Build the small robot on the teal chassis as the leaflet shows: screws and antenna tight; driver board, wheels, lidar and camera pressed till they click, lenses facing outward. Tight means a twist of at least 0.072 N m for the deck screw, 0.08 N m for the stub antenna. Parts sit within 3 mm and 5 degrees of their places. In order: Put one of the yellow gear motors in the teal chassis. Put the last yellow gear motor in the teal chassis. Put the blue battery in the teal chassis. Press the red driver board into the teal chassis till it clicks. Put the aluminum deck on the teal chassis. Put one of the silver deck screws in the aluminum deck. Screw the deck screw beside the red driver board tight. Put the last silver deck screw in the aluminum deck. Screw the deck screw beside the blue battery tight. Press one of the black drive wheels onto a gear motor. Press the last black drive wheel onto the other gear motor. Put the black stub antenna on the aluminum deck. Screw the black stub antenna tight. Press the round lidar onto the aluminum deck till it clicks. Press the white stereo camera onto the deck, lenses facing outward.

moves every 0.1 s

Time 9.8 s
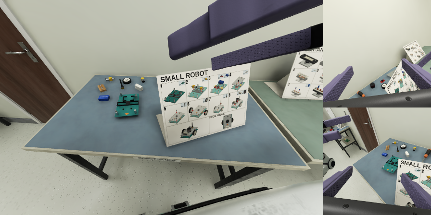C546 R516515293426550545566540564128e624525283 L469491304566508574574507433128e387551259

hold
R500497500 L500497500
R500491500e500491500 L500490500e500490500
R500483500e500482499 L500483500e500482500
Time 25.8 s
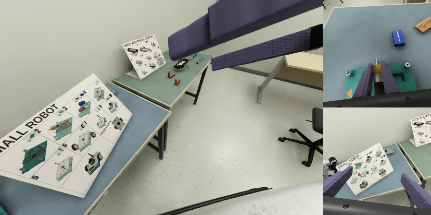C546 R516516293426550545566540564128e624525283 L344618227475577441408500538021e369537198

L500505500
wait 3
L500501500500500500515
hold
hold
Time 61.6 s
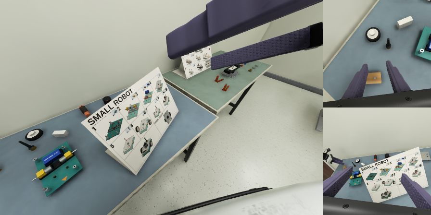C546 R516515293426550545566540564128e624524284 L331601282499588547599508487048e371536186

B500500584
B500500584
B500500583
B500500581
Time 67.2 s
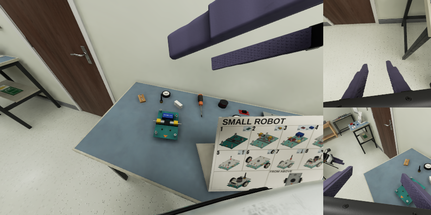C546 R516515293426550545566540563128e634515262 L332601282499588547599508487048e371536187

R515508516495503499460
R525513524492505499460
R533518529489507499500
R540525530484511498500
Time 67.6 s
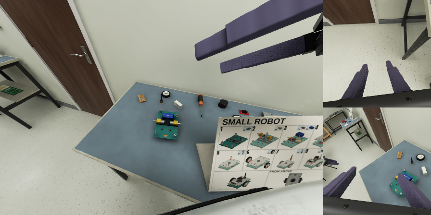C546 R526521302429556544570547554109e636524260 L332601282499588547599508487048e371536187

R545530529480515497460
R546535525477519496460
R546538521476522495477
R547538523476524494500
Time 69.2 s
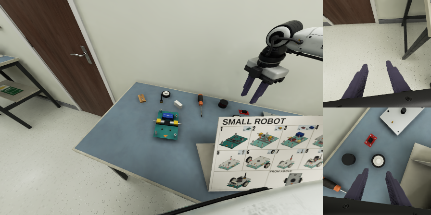C546 R608587351519598500516497401046e626521280 L332601282499588547599508487048e371536187

R542539526500526484500
R541540526501524485500
R539541526502521486500
R533540523502516488500
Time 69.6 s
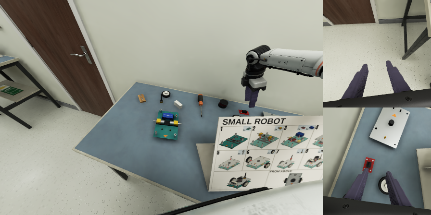C546 R626605362538592490481496402046e614525295 L331601282499588547599508487048e371536187

R527538519502510491500
R518531513503505495500
R510523508
R504513505
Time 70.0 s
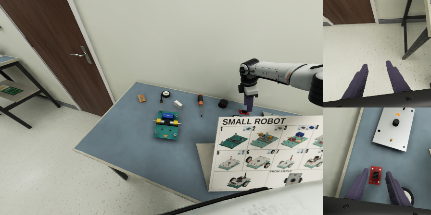C546 R633618366542590488474499403046e605534302 L331601282499588547599508487048e371536187

hold
hold
R500499501
R501500501500500500500
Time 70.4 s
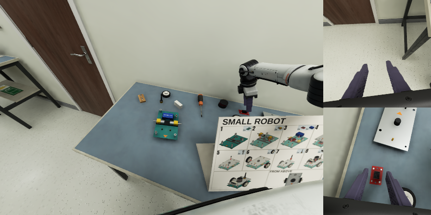C546 R633618367542590489475500403046e605535302 L331601282499588547599508487048e371536187

R501504500
R500509500
R501514500
R502516500
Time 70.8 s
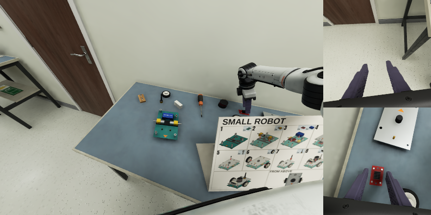C546 R634622367542590489474500403046e604537303 L332601282499588547599508487048e371536187

R502513499
R501509499
R501505500
hold
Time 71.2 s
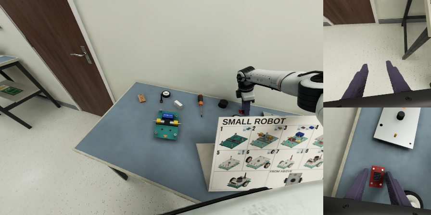C546 R634626366542590489474500403046e603540303 L332601282499588547599508487048e371536187

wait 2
R500499500500500500460
R500500500500500500460
R500500500500500500460
hold
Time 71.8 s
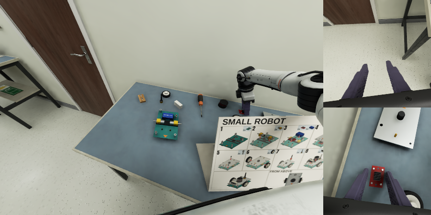C546 R634626366542590489474500403040e603540303 L331601282499588547599508487048e371536187

hold
R500500500500500500470
hold
hold
R500495499
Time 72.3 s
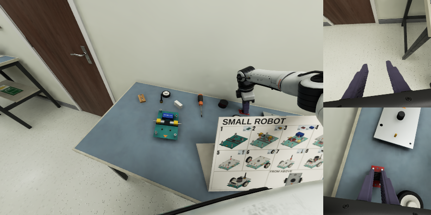C546 R634626366542590489474500403017e603540303 L332601282499588547599508487048e371536187

R499485497e506486497 Le499500500
R496472493e515480491
R492461487e522477485
R488454482499499501500e524475480
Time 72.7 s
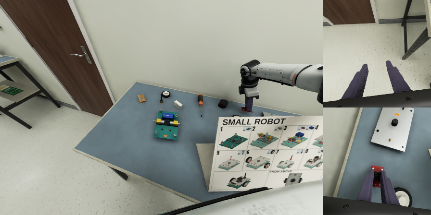C546 R633617364542590489475501403017e610532299 L331601282499588547599508487048e371536187

R482449479498498502500e522476478
R475448477495491504500
R470450478492481508500
R465453479490474511500
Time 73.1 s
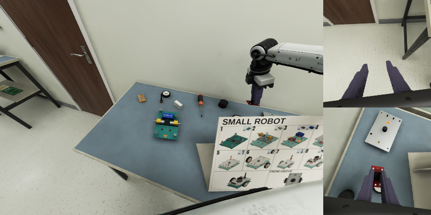C546 R622592354538592491491494401017e619522289 L332601282499588547599508487048e371536187

R459455480489469513500e506482488
R454460482489464514500
R449465484490461514500
R446471487491460514500
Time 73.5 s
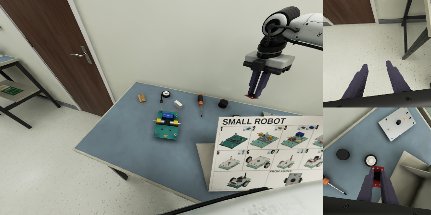C546 R603575346524597494544483412017e622516284 L332601282499588547599508487048e371536187

R444476489493459515500
R443483491495458515500
R442489492497457514500e493494506
R441496494499458514500e492495507
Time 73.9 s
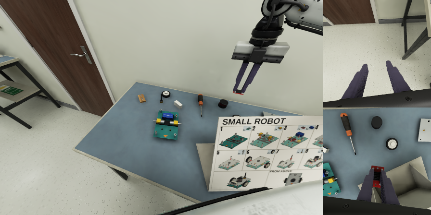C546 R579567341507600496590491457017e619514286 L331601282499588547599508487048e371536187

R441501496501458514500
R442506496503458513500
R442511496505458513500
R442517496507458513500
